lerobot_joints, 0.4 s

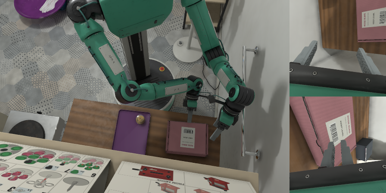R joints 65 -7 -110 74 26 -96 -146, 588 89 133, 67 -36 -65, 57 -30 76, 14. L joints 47 8 -15 86 44 -99 70, 728 115 369, 30 -49 -82, -58 59 -57, 86. Torso joints 805. Base. Camera 870 -200 1380, -37 8 -92, 36 93 -6
{"right_j1.pos": 64.8, "right_j2.pos": -7.5, "right_j3.pos": -109.9, "right_j4.pos": 73.9, "right_j5.pos": 26.1, "right_j6.pos": -95.7, "right_j7.pos": -146.0, "right_grip.pos": 13, "left_j1.pos": 46.6, "left_j2.pos": 8.3, "left_j3.pos": -14.9, "left_j4.pos": 85.5, "left_j5.pos": 43.5, "left_j6.pos": -99.4, "left_j7.pos": 69.7, "left_grip.pos": 78, "t1.pos": 805.2, "forward.pos": 0.0, "left.pos": 0.0, "turn_left.pos": 0.0}

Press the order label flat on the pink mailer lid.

{"right_j1.pos": 65.0, "right_j2.pos": -7.0, "right_j3.pos": -108.9, "right_j4.pos": 74.5, "right_j5.pos": 27.3, "right_j6.pos": -95.2, "right_j7.pos": -146.7, "right_grip.pos": 13, "left_j1.pos": 46.6, "left_j2.pos": 8.3, "left_j3.pos": -14.9, "left_j4.pos": 85.6, "left_j5.pos": 43.5, "left_j6.pos": -99.4, "left_j7.pos": 69.7, "left_grip.pos": 78, "t1.pos": 805.1, "forward.pos": 0.0, "left.pos": 0.0, "turn_left.pos": 0.0}
